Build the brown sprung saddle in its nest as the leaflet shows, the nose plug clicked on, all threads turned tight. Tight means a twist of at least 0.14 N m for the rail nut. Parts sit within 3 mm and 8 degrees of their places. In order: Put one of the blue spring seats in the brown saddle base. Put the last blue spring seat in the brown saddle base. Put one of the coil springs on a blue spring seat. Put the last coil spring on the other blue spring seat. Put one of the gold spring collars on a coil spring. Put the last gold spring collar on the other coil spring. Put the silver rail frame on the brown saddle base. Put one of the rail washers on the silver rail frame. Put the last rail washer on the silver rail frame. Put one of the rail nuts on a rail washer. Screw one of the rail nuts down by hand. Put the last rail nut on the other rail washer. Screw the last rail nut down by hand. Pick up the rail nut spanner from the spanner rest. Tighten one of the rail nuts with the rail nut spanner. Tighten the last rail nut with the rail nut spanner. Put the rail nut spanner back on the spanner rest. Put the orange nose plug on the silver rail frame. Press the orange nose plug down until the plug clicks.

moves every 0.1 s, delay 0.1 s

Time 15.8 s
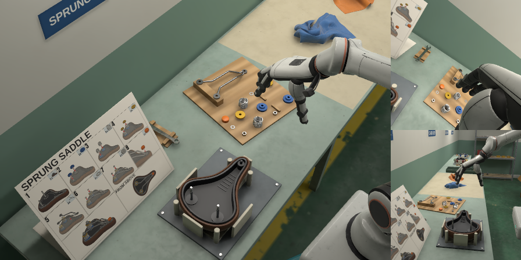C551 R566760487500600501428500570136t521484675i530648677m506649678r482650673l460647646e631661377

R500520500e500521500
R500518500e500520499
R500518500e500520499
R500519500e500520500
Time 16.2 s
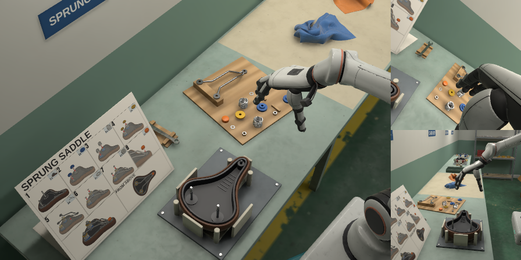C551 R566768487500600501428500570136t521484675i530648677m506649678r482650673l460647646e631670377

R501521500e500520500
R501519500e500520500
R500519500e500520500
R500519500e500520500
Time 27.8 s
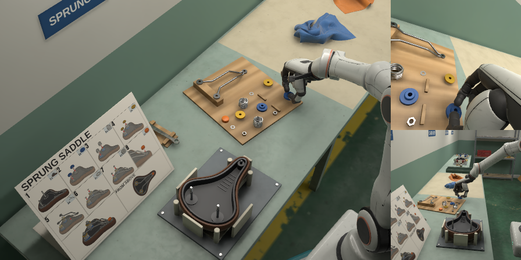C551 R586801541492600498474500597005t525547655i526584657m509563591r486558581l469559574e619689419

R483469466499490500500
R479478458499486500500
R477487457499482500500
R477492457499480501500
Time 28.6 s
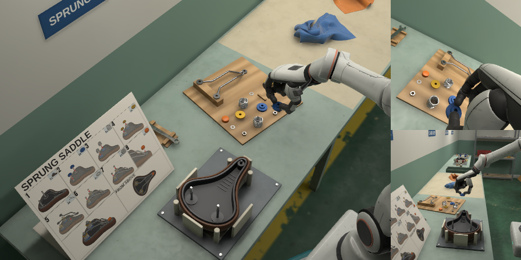C551 R568786508494600496434499576005t525547655i526584657m509564589r486560580l469560572e624685394

R478493459498481501500
R478493458498481501500
R478493458499481501500
R478492458499480501500
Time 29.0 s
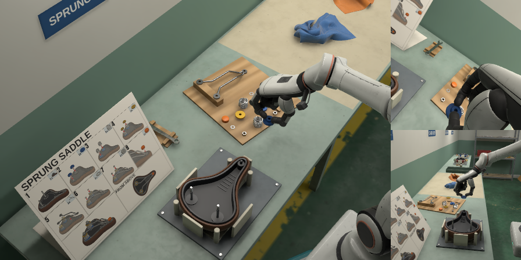C551 R558782489496600495416500554005t525547655i526584657m509564589r486560580l469560572e626685387

R478493458498481500500
R477492458498481500500
R478492459498481501500
R478492458498480501500
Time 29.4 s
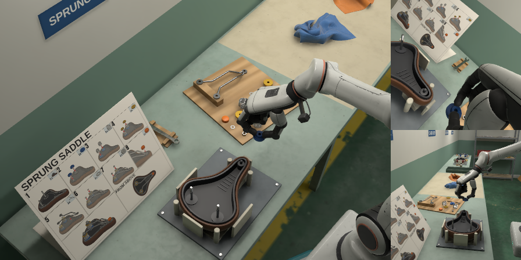C551 R548779471498600494404500528005t525547655i526584657m509564589r486560580l469560572e629686383

R478493458498481501500
R477492458499481501500
R478492459499481501500
R478492459498481500500
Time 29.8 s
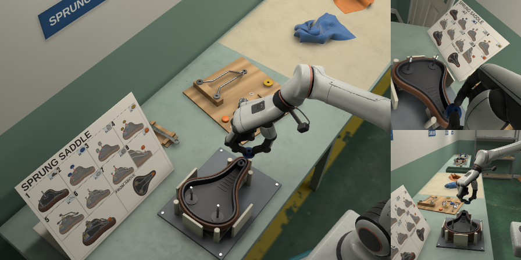C551 R538776453500600494400500499005t525547655i526584657m509564589r486560580l469560572e632686383

R478493458498481500500
R477492458498481501500
R477492457498482501500
R476493455499484501500
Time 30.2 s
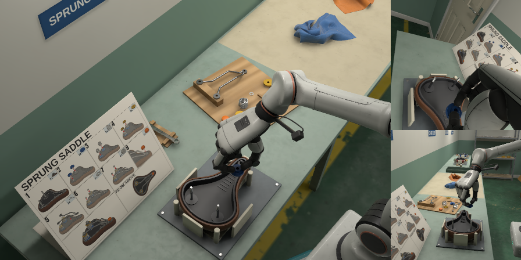C551 R529773437503600494403501474005t525547655i526584657m509564589r486560580l469560572e632686386

R476495454499488501500
R480503462498493501500
R485512471498497501500
R491516484
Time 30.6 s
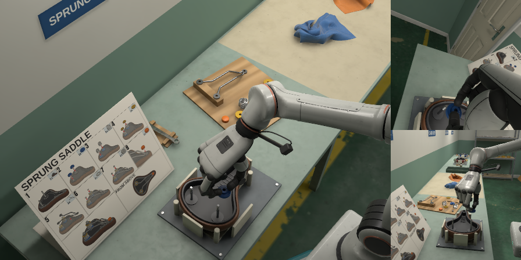C551 R518772417504600494410501456005t525547655i526584657m509564589r486560580l469560572e630685390

R497514495
R500508500
hold
hold
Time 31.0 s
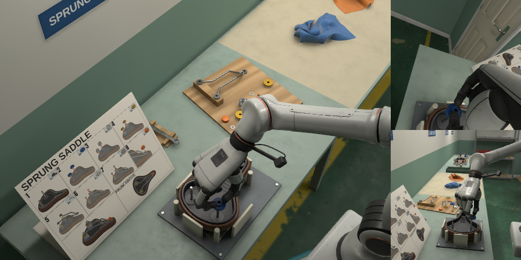C551 R517777414504600493410500456005t525547655i526584657m509564589r486560580l469560572e629685390

hold
hold
hold
R501500501
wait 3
R500499501
R499499502
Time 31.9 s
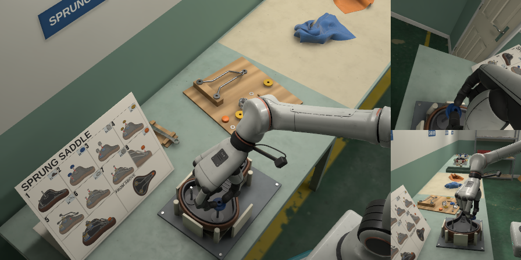C551 R517777414503600493410500456005t525547655i526584657m509564589r486560580l469560572e629685390

R499500502
R500502501
R501504501
R501504501
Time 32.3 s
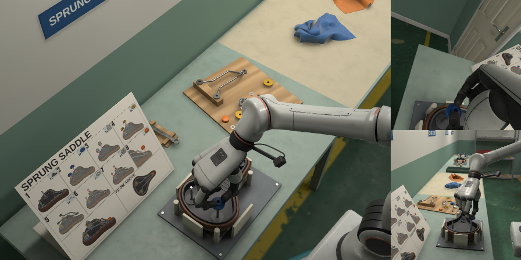C551 R516778415503600493410500456005t525547655i526584657m509564589r486560580l469560572e629685391

R501504500
R501504500
R501503500
R501503500
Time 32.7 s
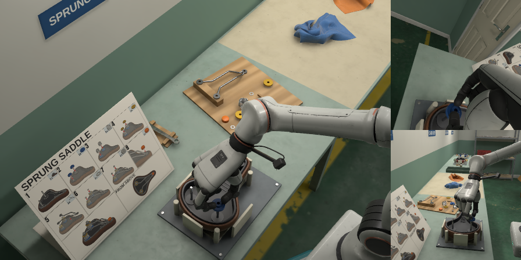C551 R516780415503600493410500456005t525547655i526584657m509564589r486560580l469560572e628685391

R501503500
hold
hold
hold
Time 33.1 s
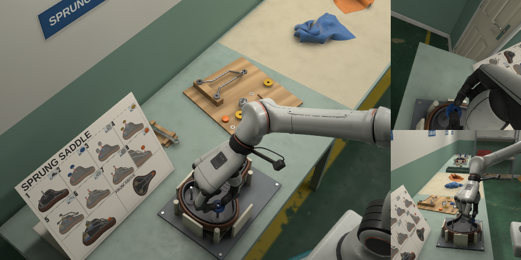C551 R516781415503600493410500456005t525547655i526584657m509564589r486560580l469560572e628685391

R500504500
R500509500
R501515501
R501519501
R501521500
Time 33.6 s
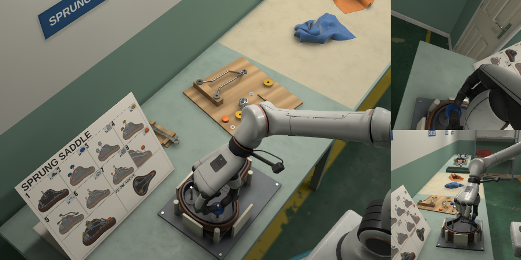C551 R516786415503600493410500456005t525547655i526584657m509564589r486560580l469560572e626685392

R501520500
R501514500
R501509501
R501504500
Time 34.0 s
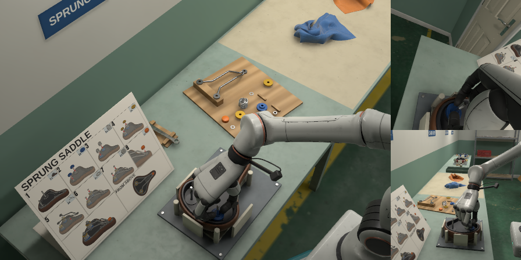C551 R516794415504600493410500456005t525547655i526584657m509564589r486560580l469560572e623685394

hold
hold
hold
hold
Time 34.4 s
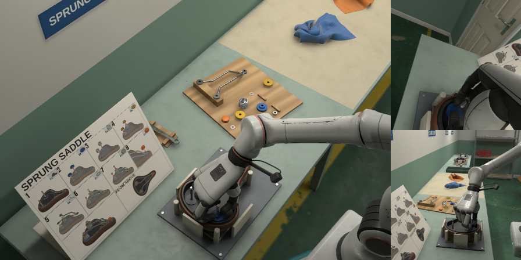C551 R516794415503600493410500456005t525547655i526584657m509564589r486560580l469560572e623685394

Rt500502499i500498499
Rt499500500i500499500
Rt500499500i500501500
Rt500498500i500502500
hold
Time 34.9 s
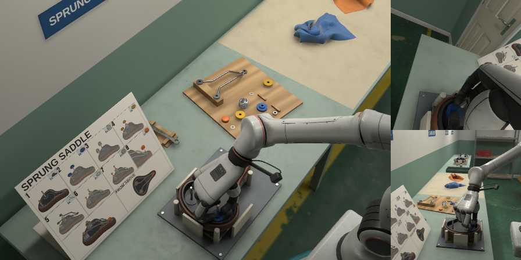C551 R516794415503600493410500456006t524547655i526584657m509564589r486560580l469560572e623685394

Rt500499500i499503500m500498507r500500504l501497504
Rm500497510r500498505l500498504
Rt500501500i500501500m500498511r500500507l501497507
Rm500500508r500499506
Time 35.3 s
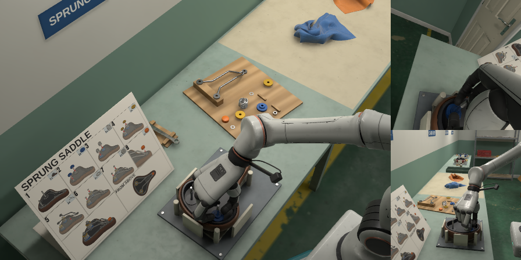C551 R516794415503600493410500456008t524545655i525587657m509562596r486559583l469557576e623685394

Rm500500503r500500505l500500502
Rm500500503l500500502
R501495501t500498500i500501499m500500503r500500503l500500502
R501487501
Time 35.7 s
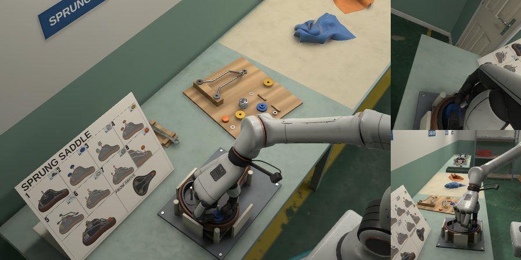C551 R516794415503600493410500456007t524546655i525588657m509561603r486559590l469556580e623685394

R501476501r500499502l501500502
R501465500r500499502l501500502
R503459506l501500502
R507458517500503499500
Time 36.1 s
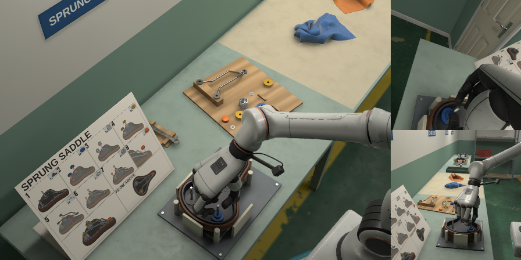C551 R516782415503600493410499456009t524544655i525589656m509561605r486558593l470556583e628685391

R512469530500508499500
R516487541499512500500
R517501547499515500500
R517507547500517499500
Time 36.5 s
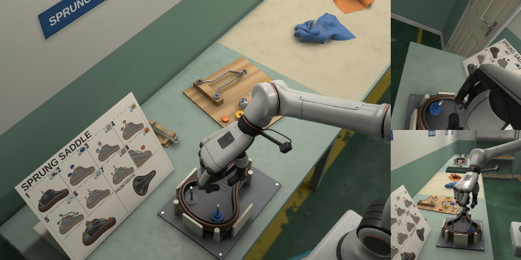C551 R522772430501600492405499469010t524544655i525589656m509561605r486558593l470556584e630685388

R518509547501518499500
R518509545501518499500
R518509546501518499500
R518508547501518499500
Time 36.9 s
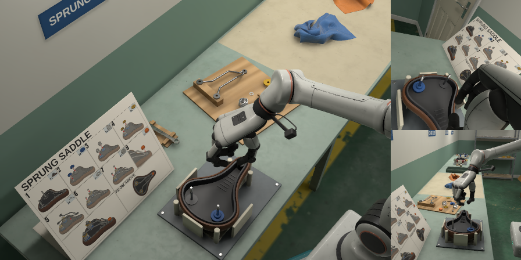C551 R529775449499600491400499495010t524544655i525589656m509561605r486558593l470556584e629685387

R518508547501519499500
R518508546501519499500
R518509546502518499500
R518509546502518499500
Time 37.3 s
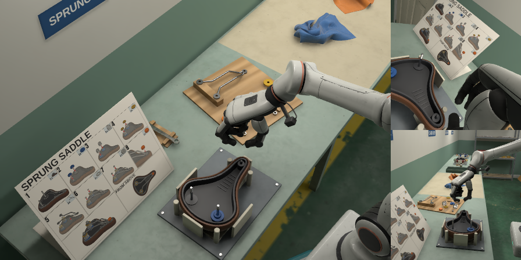C551 R536778467498600491402500520010t524544655i525589656m509561605r486558593l470556584e626685389

R518508545501518499500
R518508546501518500500
R517508546502518500500
R518509546502519499500
